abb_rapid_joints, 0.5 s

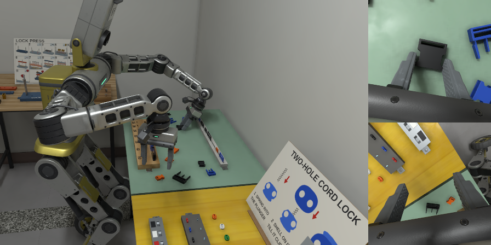R joints 137 77 -124 104 -78 100 -55, 381 -410 222, 0 -1 -100, -98 17 0, 70. L joints 87 33 -113 61 -61 91 35, 455 249 16, -49 -11 -87, -21 98 0, 41. Torso joints 331. Base. Camera 454 -1239 790, 0 89 -45, 100 3 7
T_ROB_R: MoveAbsJ [137.3,76.9,-124.2,103.5,-78.0,99.7,-55.5], vmax, fine, tool0;
T_ROB_R: g_MoveTo 70.0;
T_ROB_L: MoveAbsJ [87.4,33.5,-113.4,61.2,-61.4,91.4,34.9], vmax, fine, tool0;
T_ROB_L: g_MoveTo 40.8;
Set_torso [331.1];
Set_base [0.0,0.0,0.0];

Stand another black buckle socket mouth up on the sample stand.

T_ROB_R: MoveAbsJ [137.5,76.7,-124.0,103.3,-77.8,100.0,-55.5], vmax, fine, tool0;
T_ROB_L: MoveAbsJ [91.0,33.7,-114.1,61.9,-59.4,94.2,34.4], vmax, fine, tool0;
T_ROB_L: g_MoveTo 30.7;
Set_torso [328.6];
Set_base [-0.2,0.0,0.0];
